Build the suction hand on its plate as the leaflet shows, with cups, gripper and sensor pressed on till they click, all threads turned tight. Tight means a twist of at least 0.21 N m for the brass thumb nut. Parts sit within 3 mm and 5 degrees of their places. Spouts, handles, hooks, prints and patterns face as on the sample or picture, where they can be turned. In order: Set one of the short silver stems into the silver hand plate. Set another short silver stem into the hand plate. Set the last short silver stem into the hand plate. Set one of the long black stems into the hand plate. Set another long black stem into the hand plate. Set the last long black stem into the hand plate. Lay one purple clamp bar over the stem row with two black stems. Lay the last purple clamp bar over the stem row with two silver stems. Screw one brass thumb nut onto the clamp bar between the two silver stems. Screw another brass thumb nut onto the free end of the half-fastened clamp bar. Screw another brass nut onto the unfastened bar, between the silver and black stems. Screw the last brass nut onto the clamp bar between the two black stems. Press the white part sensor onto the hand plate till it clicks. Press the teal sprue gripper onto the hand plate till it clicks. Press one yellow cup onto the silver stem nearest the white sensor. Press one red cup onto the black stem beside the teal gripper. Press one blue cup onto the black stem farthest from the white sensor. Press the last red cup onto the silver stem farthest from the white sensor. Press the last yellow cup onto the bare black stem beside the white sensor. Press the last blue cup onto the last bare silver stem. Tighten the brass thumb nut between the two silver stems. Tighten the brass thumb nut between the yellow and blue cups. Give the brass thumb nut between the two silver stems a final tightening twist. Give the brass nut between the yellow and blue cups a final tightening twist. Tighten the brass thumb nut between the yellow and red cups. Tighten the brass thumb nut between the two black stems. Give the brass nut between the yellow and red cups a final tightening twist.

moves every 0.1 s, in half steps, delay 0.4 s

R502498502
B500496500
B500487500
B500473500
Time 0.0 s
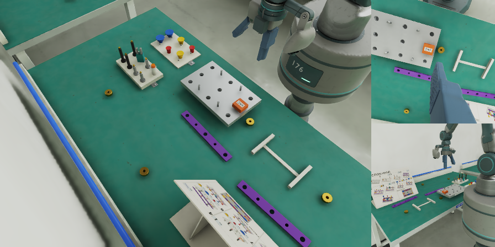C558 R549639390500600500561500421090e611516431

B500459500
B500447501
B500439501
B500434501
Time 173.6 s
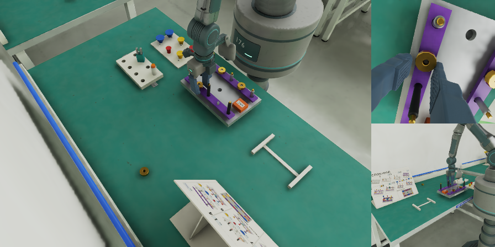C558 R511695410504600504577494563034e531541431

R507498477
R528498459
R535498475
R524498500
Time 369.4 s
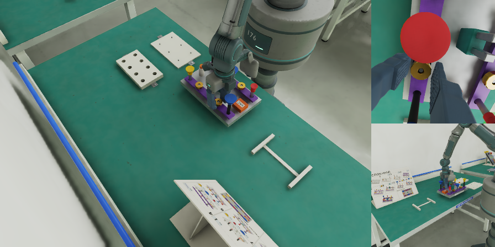C558 R526696394504600504579494561036e550548430

R498498498
R498498498500506500500
R502498502500508500500
R502498502500510500500
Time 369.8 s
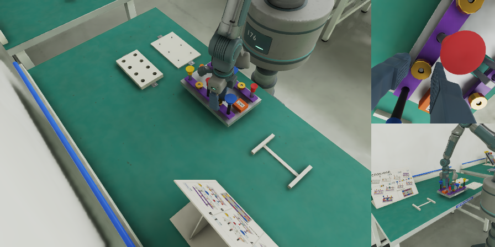C558 R525696395503600505554494584036e550548430

R502498502500510500500
R503498504500508500490
hold
hold
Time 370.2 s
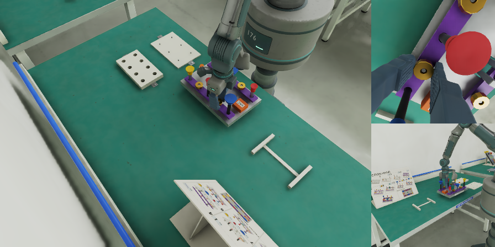C558 R524696394504600505556494582029e550549430

hold
hold
R502498502498510502500
R502498502498520502500
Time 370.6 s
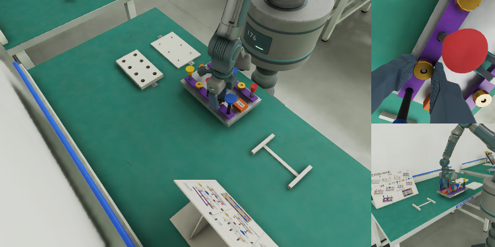C558 R524696394504600505560493580029e550549430

R504498501500528500500
R504498501500528500500
R500498502500498500500
hold
hold
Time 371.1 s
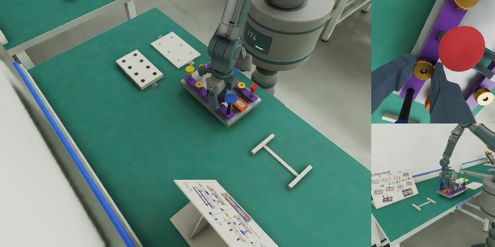C558 R524696394504600505565494576029e550548430

hold
hold
R501498504500504500500
R500498502500508500500
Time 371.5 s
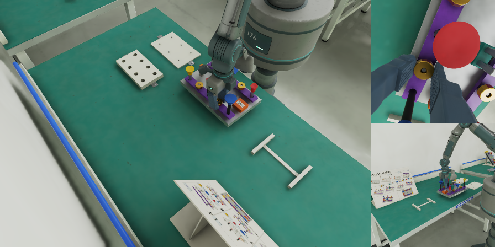C558 R525696393504600505568494573028e550549430

R500498502500512500500
R500498502500514500500
hold
hold
R501498504500504500511
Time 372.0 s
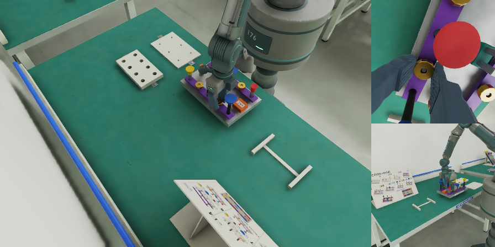C558 R525696393504600505569494572028e550549430

hold
hold
hold
hold
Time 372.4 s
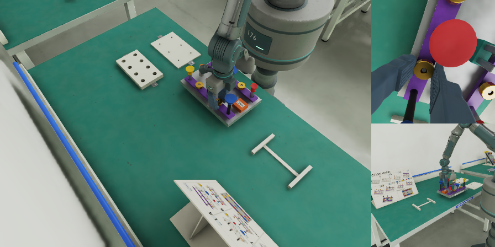C558 R525696393504600505571494570028e550549430

R503496504
hold
R503498504
R503498504
hold
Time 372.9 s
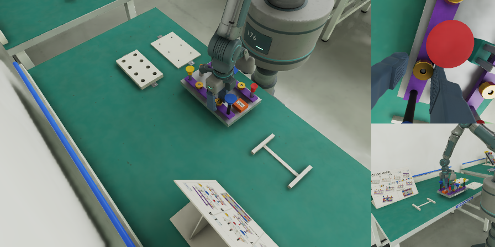C558 R525696393505600505572494569039e550549430

hold
hold
R500486502
R500472502
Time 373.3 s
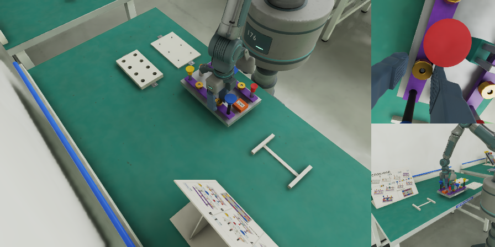C558 R525696394505600505573494568039e550548430

R499448504
R497430507
R490408514500494500500
R483400525500486500500
R471408539500482500500
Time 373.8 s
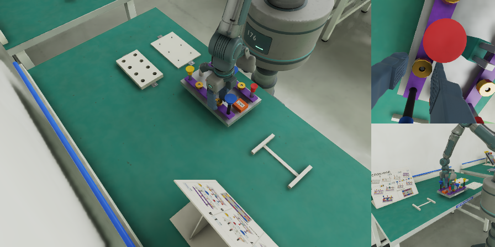C558 R525693394505600505573493568039e551547431

R463430550500480500500
R454460557500478500500
R450486562500478500500
R452516562502478500500
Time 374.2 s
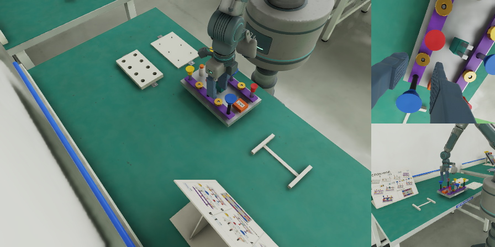C558 R523677396504600504570494572039e555537440

R456538555502478500500
R468556543500480502500
R478562530500486502500
R490552516500492502500
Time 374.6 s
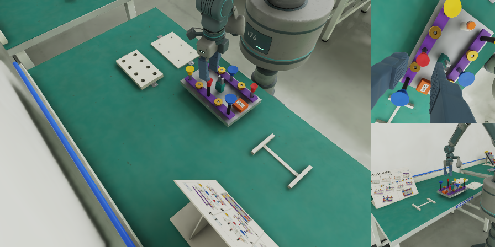C558 R515668406504600504558495581039e555531450

R497534507
R500514502
hold
hold
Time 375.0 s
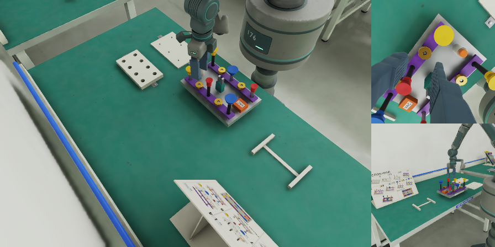C558 R508678415503600505547494588039e547536450

hold
hold
hold
hold
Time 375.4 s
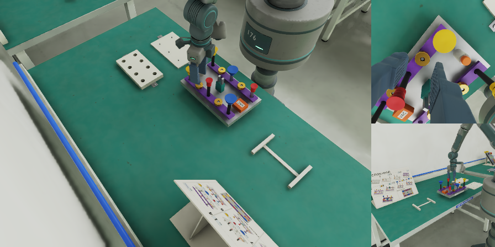C558 R507683416503600505546494589039e544538448

R502498500
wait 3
R502506502
R502516502
R502534502
R500546502
R500546500
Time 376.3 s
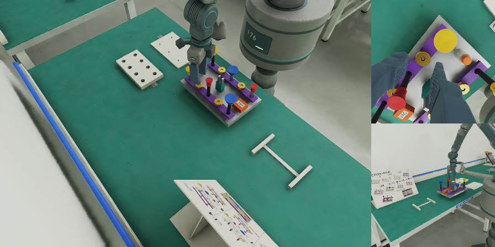C558 R507683416503600505546494589039e544538448

R500538498
R502524498
R502514500
R500504500
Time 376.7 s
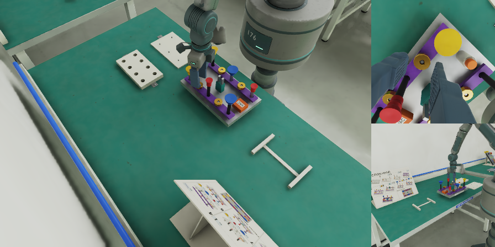C558 R507689416503600505546494589039e541542445

R500500500500498500483
hold
R502498502500500500500
R503498504500504500500
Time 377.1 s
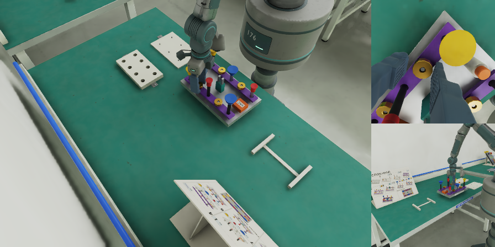C558 R507695415503600505546494589039e538546442

R503498504500508500500
R503498504500510500500
R503498504500510500490
R503498504
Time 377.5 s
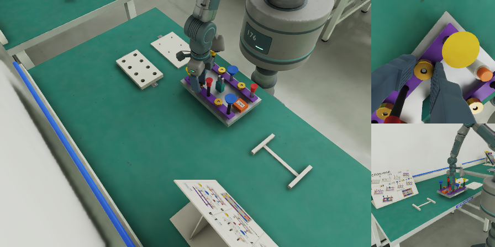C558 R507696415503600505545494589028e538547442

hold
R503498504
hold
hold
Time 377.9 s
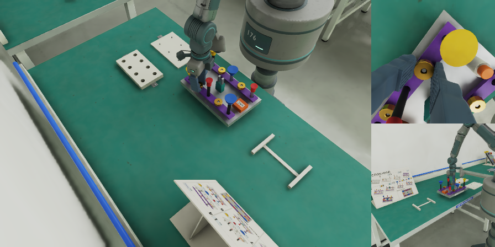C558 R507696415503600505550494587028e538547442

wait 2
R505498503500514500500
R505498503500524500500
R506498501500530500500
R500498502500498500500
hold
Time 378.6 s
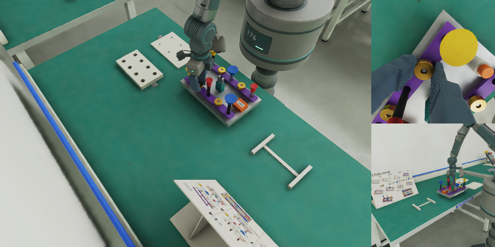C558 R507696415503600505551494586027e538547442

hold
hold
hold
R502498502500502500500
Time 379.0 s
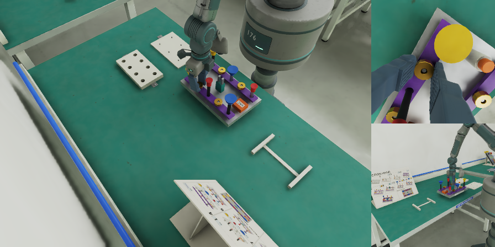C558 R507696414503600505556494582027e538547442

R502498502500508500500
R502498502500514500500
R502498502500518500500
R502498502
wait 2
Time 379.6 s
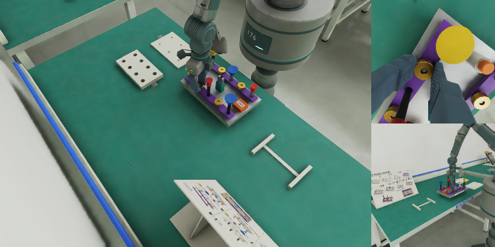C558 R507696414503600505557494582027e538547442

hold
R502498502500504500512
hold
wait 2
R502498502
